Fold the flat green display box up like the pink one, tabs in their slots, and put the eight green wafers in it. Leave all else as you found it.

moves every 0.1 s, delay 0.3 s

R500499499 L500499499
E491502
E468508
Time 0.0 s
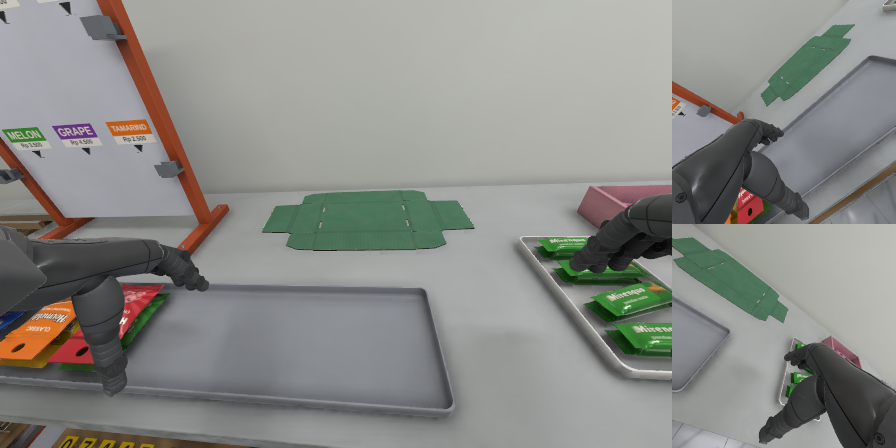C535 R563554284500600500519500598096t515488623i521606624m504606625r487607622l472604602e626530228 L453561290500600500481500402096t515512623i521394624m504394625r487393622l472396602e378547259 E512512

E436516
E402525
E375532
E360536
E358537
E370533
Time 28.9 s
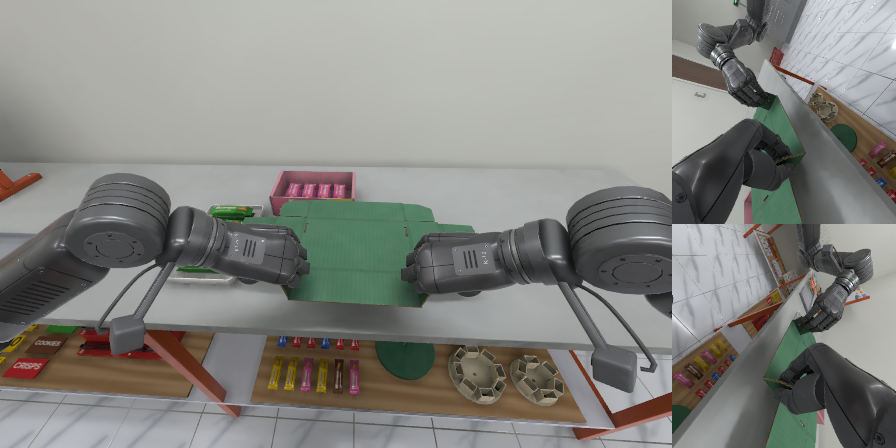C542 R538587306496589546400495500000t514539624i518551625m504551624r488548622l473550610e628573257 L484586310510589545401505512000t516461624i522448625m504449625r488451621l473450609e389577273 E504528

B500465502
B500470502
B500476502
B500481502
Rm500496498r500496498 B500487501
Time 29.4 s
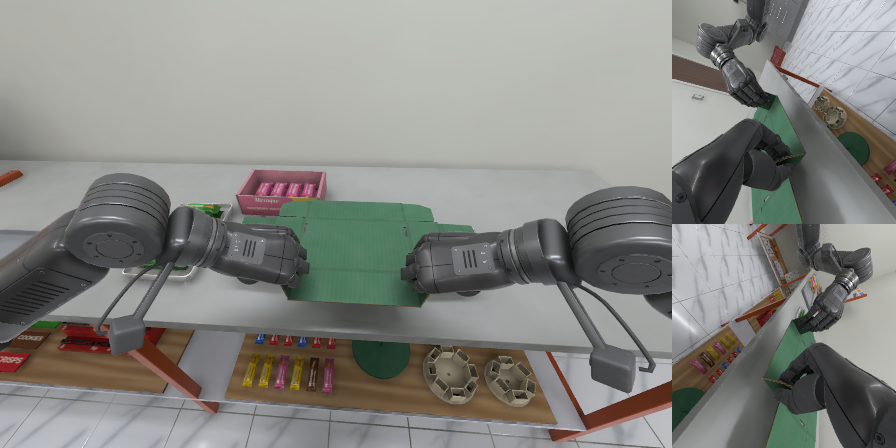C542 R537587306496589546400495500000t514539624i518551625m504551624r488548622l473550610e629573257 L483586310510589545401505512000t516461624i522448625m504449625r488451621l473450609e390577273 E504528

B500493501
Lm500508496
hold
hold
hold
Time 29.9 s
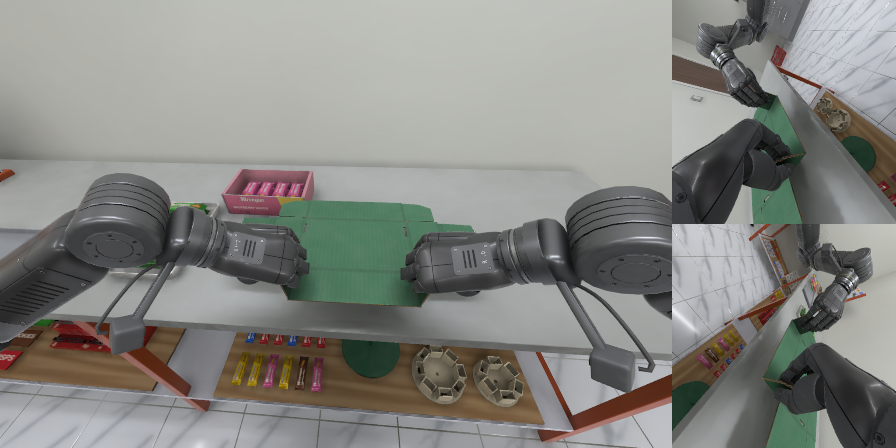C542 R537587307496589546400495500000t514539624i518551625m504551624r488549622l473550610e627573257 L483586310510589545401505512000t516461624i522448625m504449625r488451621l473450609e388577273 E504528

hold
R506510497 L506509497
R511521495 L511521495
R513531494 L513531494
R511532495499500500500 L511532495499500500500
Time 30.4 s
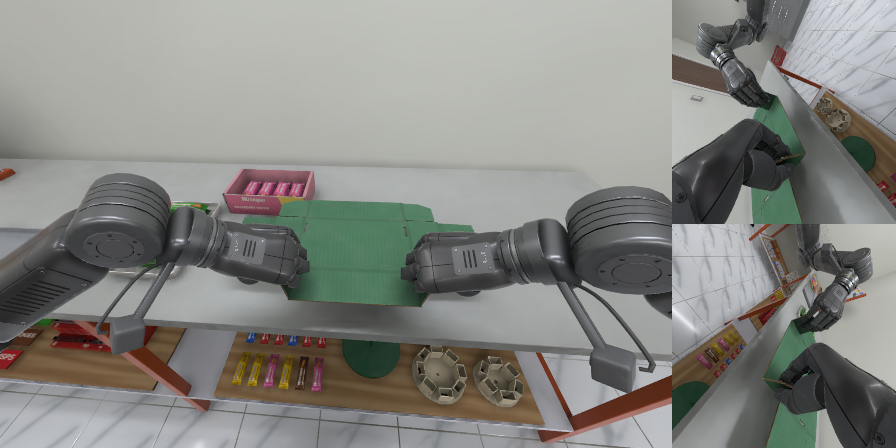C542 R538587306496589546400495500000t514539624i518551625m504551624r487549622l473550610e629573256 L484586310510589545401505512000t516461624i522448625m503449625r488451621l473450609e389577273 E504528

R506530497498500500500 L507530497498500500500
R503525499497500500500 L503526498497500500500
R500518500496500500500 L500518500497499500500
R500512500496500500500 L499512500496499500500
R499507499496500500500 L500506500497500500500
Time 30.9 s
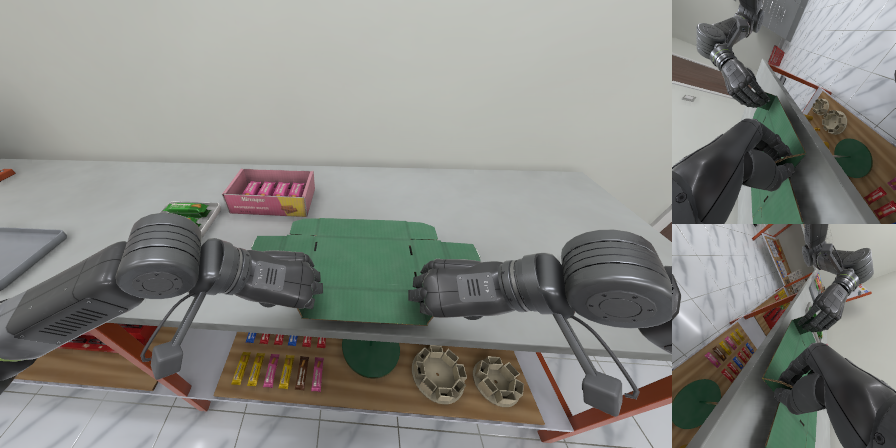C542 R542601305496590544400495500000t514539624i518551625m504551624r487549622l473550610e632578247 L489601308510590543401505512000t516461624i522448625m503449625r488451621l473450609e391585272 E504528

R500504499497501500500 L500504499497500500500m502508495r500503499
hold
hold
hold
Rt502514495i502490496m500498498r500498499 Lt500487495i499506497m500504498r501502499
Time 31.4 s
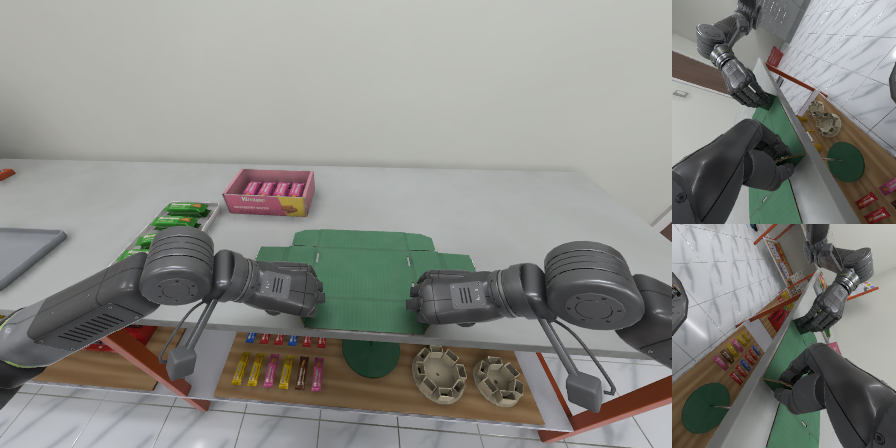C542 R542606305496592539400495501000t514539624i518551625m504551624r487548622l473550610e632579248 L489606308510592538401506512000t516461624i522448625m504449625r488451621l473450609e391586271 E504528

Rt501500500i500499500m500499500r500499500 Lt499500500i500501500m499500500r501500500
Rt500499500i499501500m500501500r500501500l500501500 Lt500501500i500499500m500499500r500499500l500499500
Rt500499500i499502500m500502501r500502500l500502500 L500498500t500501500i500498500m500498500r499498500l500498500
Rt500499499i499503499m500503500r500503500l500503500 Lt500501500i500497500m500497500r499497500l500497500
Rt500498499m500504500r500504500l500504500 Lt500502500i500497500m500497500r500496500l500496500
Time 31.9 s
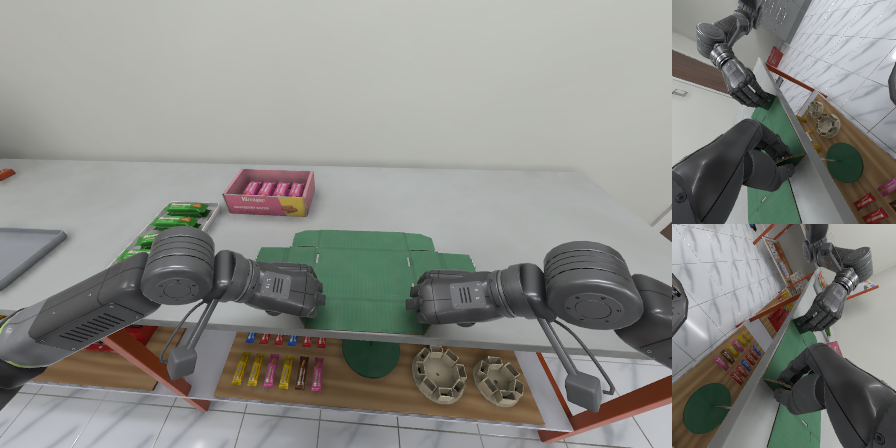C542 R542606305496592539400495501000t514537625i519552626m504551624r487548622l473550610e632579248 L489606308510592538401506511000t516463624i522447625m504449625r488451621l473450609e391586271 E504528

Rt500492500i500511500m500509501r500514501l500511500 Lt500508499i500491500m500490500r500489500l500490500
Rt501488501i502515501m500513501r500518501l499518500 Lt500513500i500486500m500485500r500484501l499483501
Rt501487501i502516501m500513501r501514500l500516500 Lt499514500i500485500r500482501l498482501
Ri503510500m500512500r501509499 Lt499509500i499490500m500489500l500487500
Rr500506499l501507499 Lt500504500r500493500l501492499
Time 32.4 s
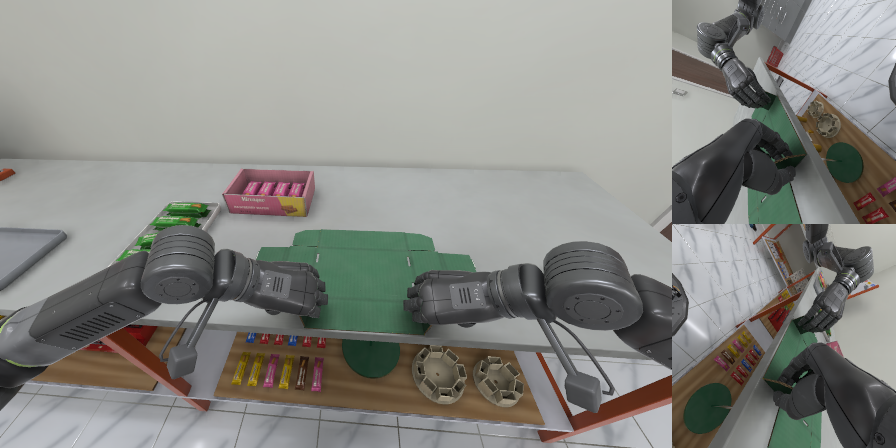C542 R542606305496592538400495501012t514532624i517559625m504558624r487558622l473558610e632579248 L489606308510592538401506511011t516468624i522441625m504441625r487443621l473443609e391586271 E504528

hold
Rl500504500
hold
hold
R500498500
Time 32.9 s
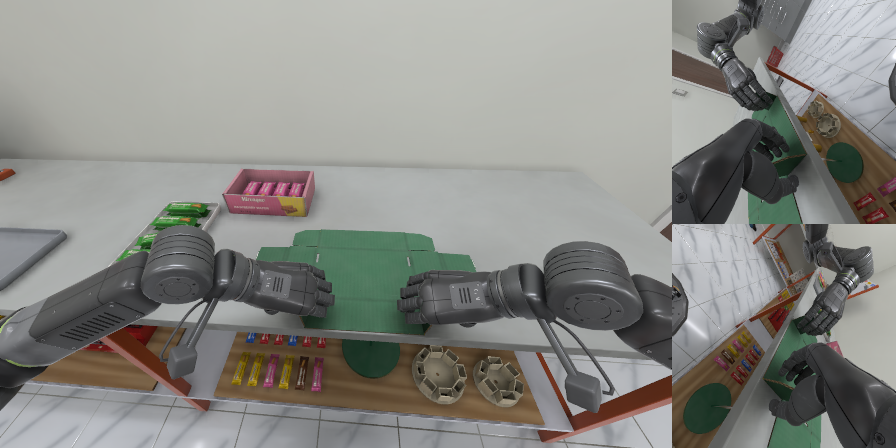C542 R542606305496592538400495501037t515521625i521572625m504572625r487573621l473575609e632579248 L489606308510592538401506511036t515479624i521428625m504428625r487427622l473425609e391586271 E504528

R500497500 L500498499
R499496499 L500497499
R500490499 L499489499
R501479499 L498478499
R502467499 L497467499
R503459499 L496459499
R504459500500499500500 L496459500
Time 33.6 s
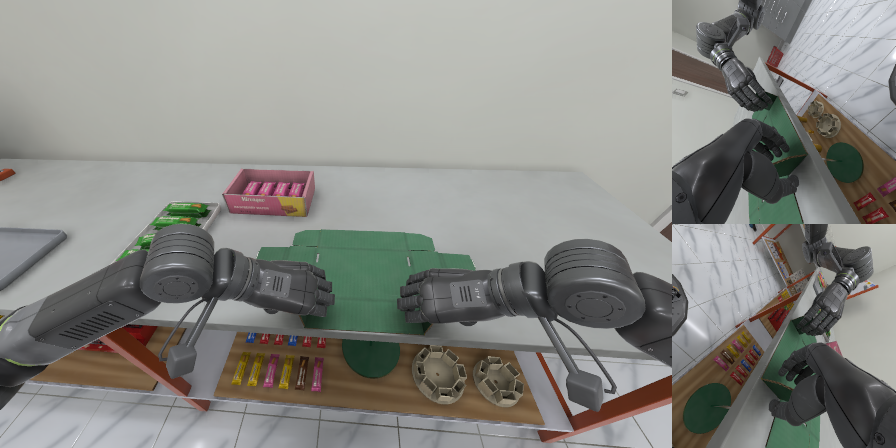C542 R542604305496592538400495501037t515521625i521572625m504572625r487573621l473575609e632578249 L489604308510592538401506511036t515479624i521428625m504428625r487427622l473425609e392584272 E504528

R504464502 L496464502
R503476502 L497476503
R501488501
L499496500
R500499499
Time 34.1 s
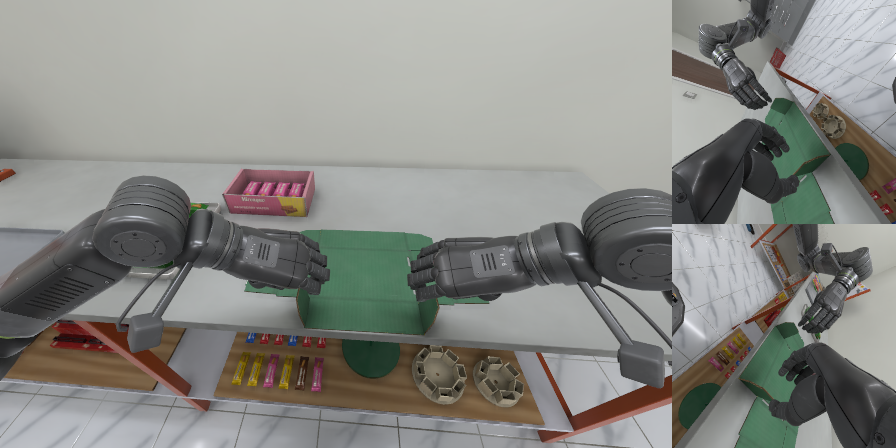C542 R544587305495592538400495500037t515521625i521572625m504572625r487573621l473575609e631572253 L487587309510592538401506511036t515479624i521428625m504428625r487427622l473425609e393577277 E504528

hold
Li500499500
R500499499 Lt500503501i500495502m500504498r500501499
Lt499513502i498484502m501516488r501513493l501506499
Lt500524501i496474500m502528468r502530475l504525490
Lt500527498i495474497m502523458r503532456l506534472
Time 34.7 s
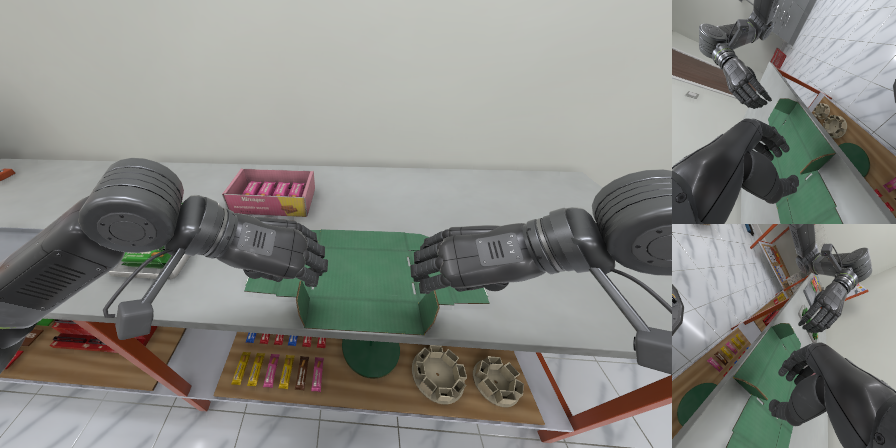C542 R544585306495592538400495500037t515521625i521572625m504572625r487573621l473575609e631572253 L487585309510592538401506511037t515480624i521426625m504428624r487427622l473425609e393576277 E504528

Lt500522497i496482497m502512464r502518458l506529459
Lm501502480r501504471l502512463
Lt500505499i499497499r500499487l500502478
hold
Ll500499497
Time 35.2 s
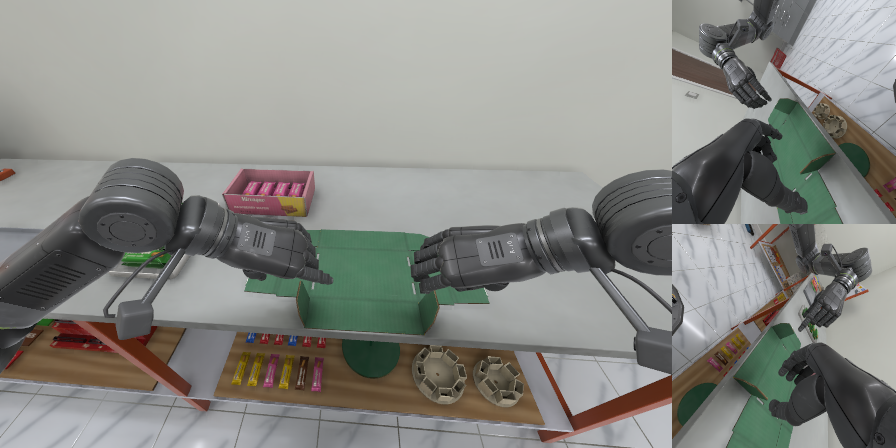C542 R544585306495592538400495500037t515521625i521572625m504572625r487573621l473575609e631572253 L487585309510592538401506511070t515511623i515395624m506456577r490460572l479462569e393576277 E504528

Ri500501501 Lr500500498l501500499
Rt500494501i499509502m500491495r500496499l500499500 Lr500500499
Rt500482501i497520501m501476480r501480488l502487497
Rt500473499i495525499m502474464r502467466l506470483
Rt500473497i495524496m502482459r502472455l507465461
Ri497515497m501493473r501489462l503477456
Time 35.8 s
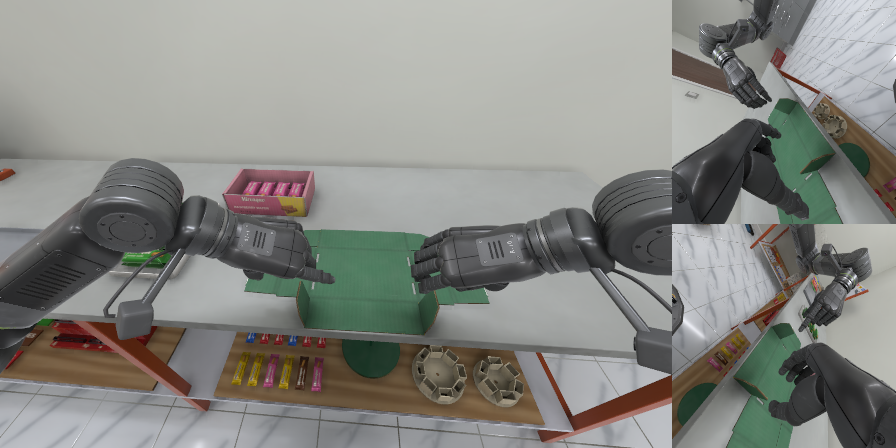C542 R544585306495592538400495501042t515515626i520581627m504562618r488566619l473572609e631572253 L487585309510592538401506511071t515512623i515394624m506456575r490460566l479461560e393576277 E504528

Rm500498485r500500478l501493471
Rr500501490l500501487
hold
Rl500501497
hold
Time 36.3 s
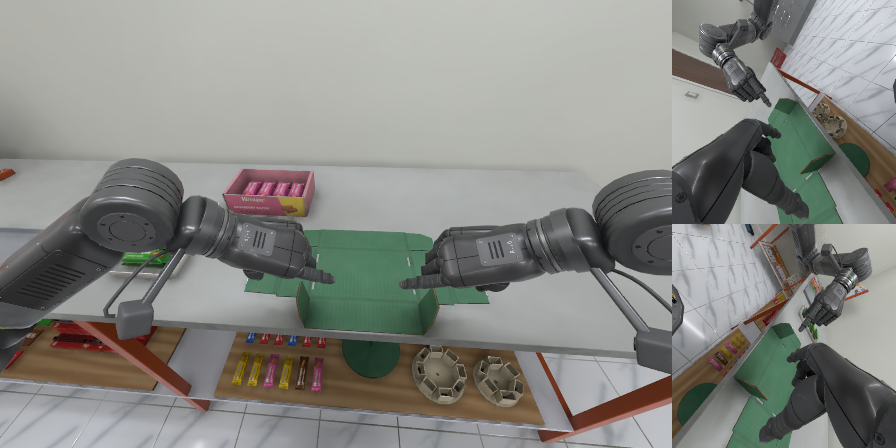C542 R544585306495592538400495501072t515488623i515606624m506543576r489541569l478538563e631572253 L487585309510592538401506511071t515512623i515394624m506456575r490460566l479461560e393576277 E504528

hold
R503501507498508502500t500505501i500499500 L498502508498493499500t500499500i500504501
R506504516497515503500t500511502i500494502e502498498 L496504517496485498500t500494502i500513502
R509506521496520504500t500515501i500489502 L494506522495480497500t500489501i500517497
R509506522496520504500t500513497i500484499 L494506522496480497500t500486501i500514495
R509505521496520504500t500510493i500488497 L493506522496480497500t500488498i500512487
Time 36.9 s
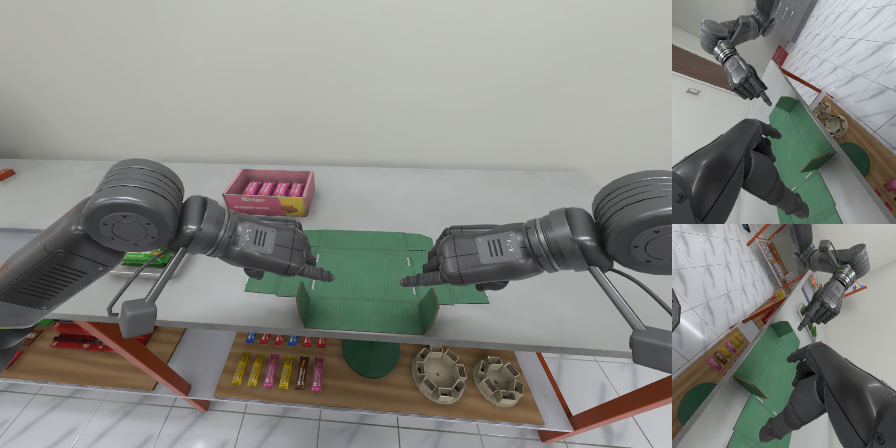C542 R546586308497593537401493510066t515492624i515604624m506543575r490540567l478539560e631572253 L486586312508593536400507503067t515510623i515399625m506456575r490460566l479461560e393577277 E504528

R508506521496521503500t501510486i500490490 L494506522496480497500t500491493i501512485
R509506521496521503500t501510485i500490484 L494506522496480497500t500490487i501511489
R509506521496520504500t501510489i501489486 L494506522496480497500t501490484i502510494
R509505521497520504500t501512494i501490491 L494505522496480497500t501489488i501509499
R509505521497520504500t501510498i502490498 L494505522496480497500t501488494i501512500
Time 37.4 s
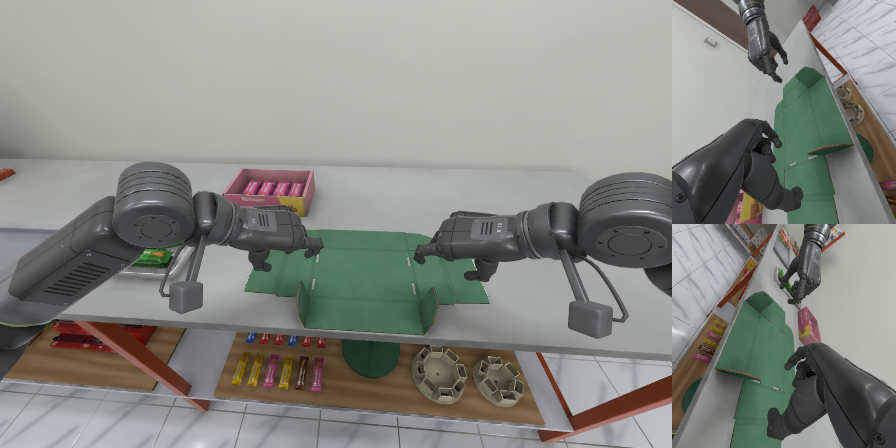C542 R550590319503595530410489543035t516512612i515582616m506543575r490540567l478539560e630572254 L483589323501595530406511469036t515491619i516424609m506456575r490460566l479461560e394578277 E504528

R509505521497520503500t501511499i501489500 L494506522496480497500t501489498i501511500e506500505
R509506521496520503500i502488500 L493506522496480497500t501489499i500505500
R509506521496520503500i500495500 L493506522496480497500i501504500
R509506521496520504500t501503500i501495500 L493505522496480497500t500495500i500502500
R509505521497520504500t500505500i500497500 L494506522496480497500t500497500i500501500
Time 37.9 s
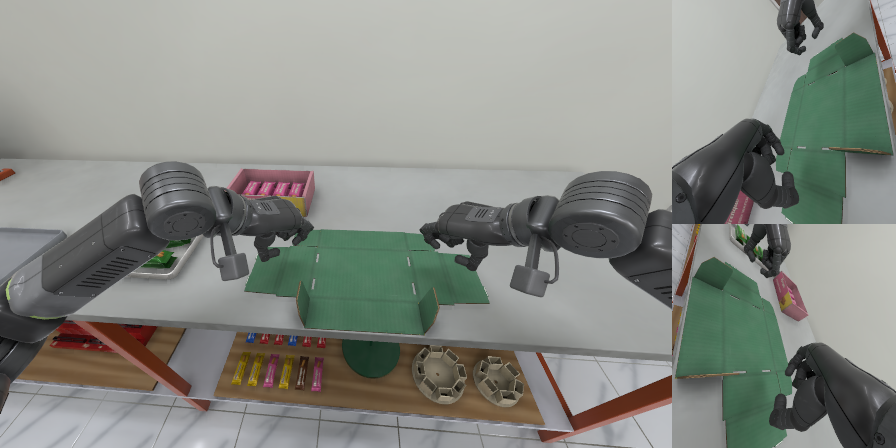C542 R555593329505597522431488571012t517528607i517566608m506543575r490540567l478539560e628574257 L480593334497597522422512439012t517474607i518438608m506456575r490460566l479461560e396579279 E504528

R509505521497520503500t500498499i501494498m500501499r500500499l501500499 L494506522496480497500t500500499i501506498m500500498r500500499l500500499
R509505521496520503500t500498500i500498500l501500500 L494506522496480497500t500501500i500501500m500500499
R509505521496520503500t500502500i500499500 L493505522496480497500t500498500i500501500
R510506521496520504500t501506498i501495498m500500499r500501499l500500499 L493505522496479497500t501493498i501504498m500500499r500500498l500500499
R510506521496520504500t500501500i499500500m500500501r501500500l500499500 L493506522496480497500t501498500i500498500m500500501r500500501l500500501
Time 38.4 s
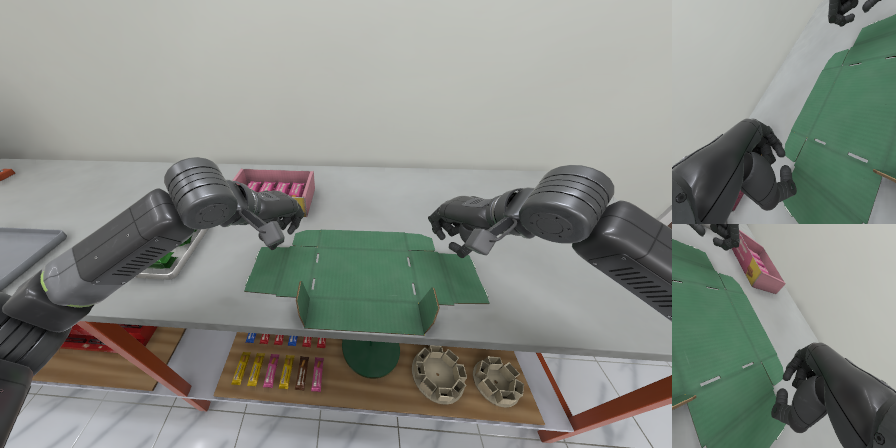C542 R559596340505599513459490591007t517530606i518559607m506544574r490540566l479539560e623576262 L476597345497599514447510416005t517470606i519443607m507456573r490460566l479461559e401581283 E504528

R510507521496520503500t500501499i500499499m500500501l501500500 L494507522495480497500t500499500r500500501l500500501
R509509521497520503500t499500501i499503501r500500501l500500501 L494509522495480497500
R507517519497518503500t500501501e488504511 L495518520496482498500
R505525516497515503500 L496525516497485499500
R502522509498510501500 L498523509499491499500
